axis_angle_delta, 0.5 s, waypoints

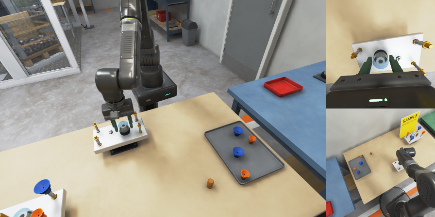R 442 -259 967, 0 0 -100, -12 -99 0, 50. Base. Camera 960 -266 1479, -71 26 -66, 39 92 -6

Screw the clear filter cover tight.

position: 0.1 0.1 0.0; rotation: 0.01 0.01 -1.00 7.0; gripper: 5.2
base: 0.0 0.0 0.0
